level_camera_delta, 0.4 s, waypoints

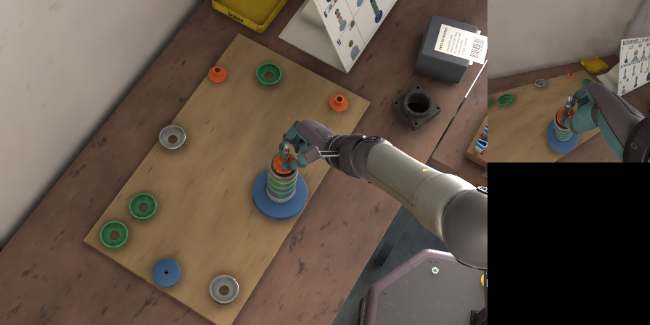R 92 1302 609, -48 87 -11, -24 0 97, 5, tips 16 31 124, 16 59 126, 7 45 62, -10 43 56, -22 42 51. Camera 1500, 1 91 42, 100 -1 0

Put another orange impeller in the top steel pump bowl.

R501516501500500500495t501511497i502489496m500499501r500500500l501499501
